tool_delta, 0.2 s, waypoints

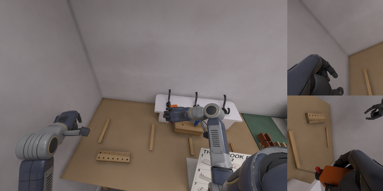R 161 584 411, -15 74 66, -97 1 -23, 36, tips 17 21 124, 21 71 125, 4 71 125, -12 68 122, -27 67 109. L -293 492 295, -5 97 26, 20 26 -95, 13, tips 15 -27 124, 15 -67 126, 6 -43 74, -10 -41 66, -22 -39 60. Base. Camera 1707, 0 71 70, 100 0 0

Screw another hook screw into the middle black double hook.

R504551489492500491485t500538486i499479494m500489497r501495498l500500500 L500500500500500500501t500500500i500500500m500500500r500500500l500500500 B500500500
